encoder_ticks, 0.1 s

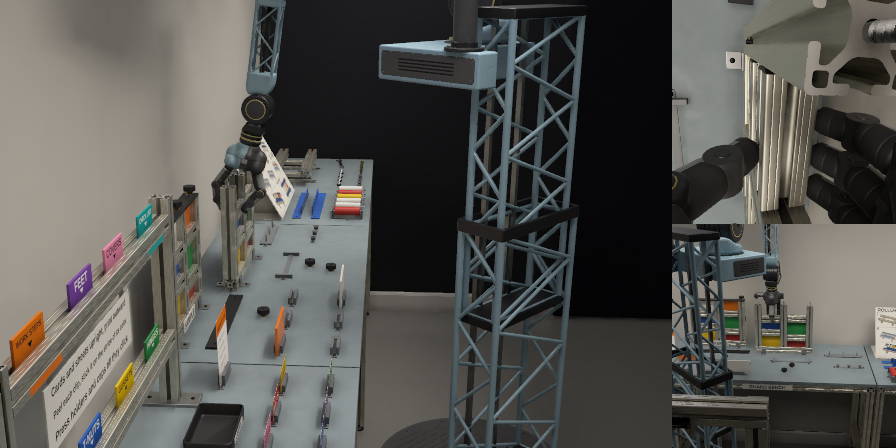R joints -29 67 2 106 -11 -7 -3, 605 350 1005, 18 18 -97, 69 68 25, 37, tips 0 -31 176, 30 30 178, 0 29 178, -30 29 178. Torso joints 925. Base. Camera -1246 1717 1621, 70 -66 -28, -69 -73 1
1715,2806,2075,3253,1920,1970,2013,37,0,-31,176,30,30,178,0,29,178,-30,29,178,925,0,0,2048

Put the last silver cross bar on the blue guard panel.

1715,2806,2075,3252,1920,1970,2013,48,0,-38,176,30,37,178,0,36,178,-30,37,178,925,0,0,2048
